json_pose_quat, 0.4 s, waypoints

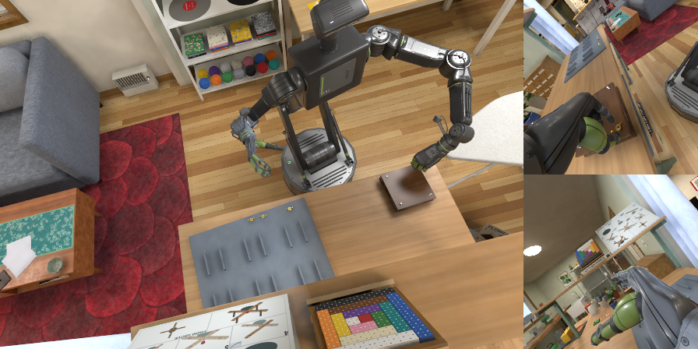R 316 -397 1211, 79 61 -8, 60 -73 32, 96, tips 15 -12 123, 21 106 124, 4 106 125, -13 107 122, -28 104 102. L 514 169 930, 1 1 -100, 6 100 1, 10, tips 15 -29 124, 15 -64 126, 7 -44 73, -10 -40 65, -21 -39 59. Base. Camera 813 -540 2226, -42 7 -91, 44 89 -14
{"right": {"position": [0.316, -0.397, 1.211], "rotation": [0.112, -0.645, -0.349, -0.670], "gripper": 0.096, "thumb": [0.015, -0.012, 0.123], "index": [0.021, 0.106, 0.124], "middle": [0.004, 0.106, 0.125], "ring": [-0.013, 0.107, 0.122], "little": [-0.028, 0.104, 0.102]}, "left": {"position": [0.514, 0.169, 0.930], "rotation": [0.007, 0.029, 1.000, 0.006], "gripper": 0.010, "thumb": [0.015, -0.029, 0.124], "index": [0.015, -0.064, 0.126], "middle": [0.007, -0.044, 0.073], "ring": [-0.010, -0.040, 0.065], "little": [-0.021, -0.039, 0.059]}, "base": [0.000, 0.000, 0.000]}

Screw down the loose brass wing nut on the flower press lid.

{"right": {"position": [0.316, -0.399, 1.210]}, "left": {"position": [0.514, 0.167, 0.932], "rotation": [0.004, -0.287, 0.958, 0.001], "gripper": 0.009, "index": [0.015, -0.064, 0.125], "middle": [0.006, -0.044, 0.074]}}
